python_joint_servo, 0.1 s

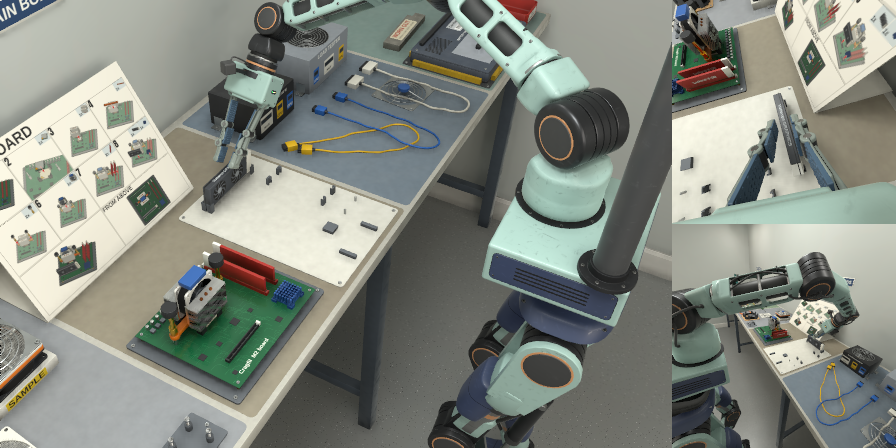R joints 31 69 44 65 -3 57 83, 674 63 92, 7 61 -79, 100 -5 5, 25. Torso joints 424. Base. Camera -66 1013 1008, 34 -65 -68, -88 -47 2
arm.servo_j([0.549, 1.197, 0.764, 1.143, -0.053, 0.986, 1.450])
arm.gripper.move(0.025)
torso.move(0.424)
base.move(0.000, 0.000, 0.000)

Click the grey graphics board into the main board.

arm.servo_j([0.536, 1.222, 0.768, 1.096, -0.061, 1.024, 1.419])
